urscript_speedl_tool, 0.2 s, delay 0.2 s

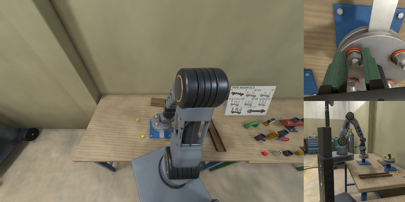R 105 638 369, -1 100 0, -97 -1 -25, 25. Base. Head -21 48. Camera 1610, 0 74 67, 100 0 0

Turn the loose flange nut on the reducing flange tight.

speedl(in_tool([-0.001, 0.002, 0.000, 0.00, 0.01, -1.97]), a=5)
rq_move(187)
set_base([0.000, 0.000, 0.00])
set_head([0.00, 0.00])
